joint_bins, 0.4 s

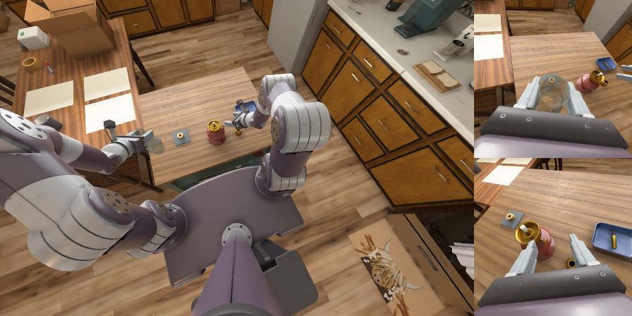R joints 17 16 84 67 125 42 14, 484 -192 186, 67 37 -64, 47 -88 -1, 64. L joints 23 5 45 116 -59 -44 -164, 457 212 337, 71 -35 -62, -43 -90 1, 50. Torso joints 875. Base. Camera -6 -22 925, 33 -14 -93, -39 -92 0

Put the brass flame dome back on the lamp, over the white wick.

153 203 126 73 130 140 108 173 128 128 128 128 128 128 128 121 128 128 128 128
